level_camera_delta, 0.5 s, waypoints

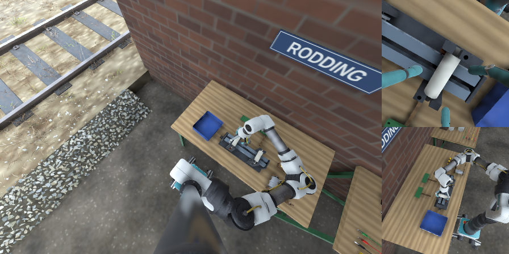R 354 966 271, 0 100 0, -80 0 60, 88, tips 0 -51 200, 43 25 200, -43 25 200. Base. Camera 1118, 0 93 36, 100 0 0

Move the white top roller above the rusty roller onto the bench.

R500505500500500500466t500519498i481488498m519488498 B500500500
